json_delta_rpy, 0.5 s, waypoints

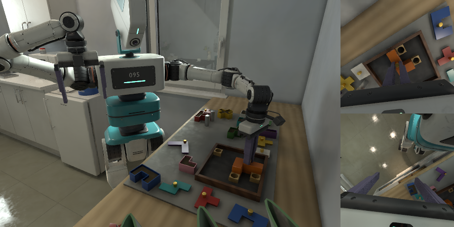R 284 -215 304, 0 0 -100, 0 100 0, 128. L 579 333 74, 0 0 -100, 33 -94 0, 13. Base. Camera 1085 -170 537, -87 32 -38, 35 94 -1

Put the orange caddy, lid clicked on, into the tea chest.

{"right": {"position": {"x": -0.4, "y": -0.3, "z": -0.4}}, "left": {"position": {"x": 0.0, "y": 0.0, "z": -2.0}, "grip": 0.19}, "base": {"forward": -0.3, "left": 0.0, "turn_left": 0.0}}
